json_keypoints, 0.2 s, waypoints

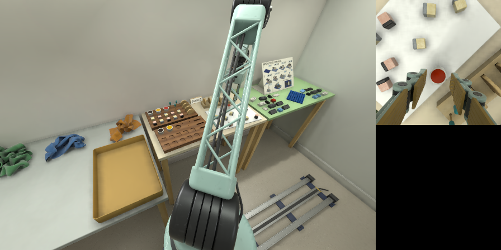R 135 -923 89, 1 2 -100, 99 -15 1, 50. Base. Camera 14 134 738, 31 -68 -67, -91 -41 0
{"arm": {"points": [133.6, -925.0, 208.9, 99.8, -917.9, 88.7, 169.4, -928.1, 89.2]}, "base": [0.0, 0.0, 0.000]}

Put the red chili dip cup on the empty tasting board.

{"arm": {"points": [135.2, -924.3, 205.8, 100.5, -919.5, 85.8, 170.1, -929.8, 85.8]}}
